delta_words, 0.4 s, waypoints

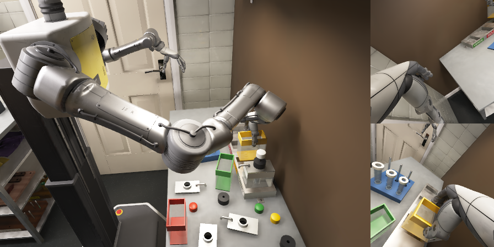R 225 597 738, 0 100 0, -3 0 100, 53, tips 12 13 134, 25 82 136, 7 82 135, -11 83 131. L -108 529 1332, 0 100 0, -100 0 -3, 104, tips 9 10 133, 25 -112 135, 7 -113 135, -11 -113 131. Base. Camera 1615, -4 57 82, 100 7 0

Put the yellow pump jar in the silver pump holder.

R down 23 near 1 tipaway 0 close 15t500524496i500487498m500492498r500497499 L right 0 tipaway 0 B500500500
